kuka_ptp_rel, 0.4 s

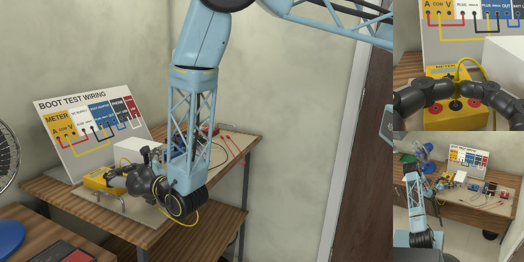R joints -15 69 -8 107 -140 77 -86, 857 -52 80, 88 -47 -9, -47 -88 -3, 4, tips 0 -16 159, 30 126 156, 0 11 160, -30 125 157. Torso joints 597. Base. Camera 449 605 452, 24 -92 -32, -97 -26 0

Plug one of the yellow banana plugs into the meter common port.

PTP_REL {A1 -0.01, A2 0.58, A3 -0.06, A4 -0.34, A5 0.02, A6 0.13, A7 0.22}
GRIP(0.0)
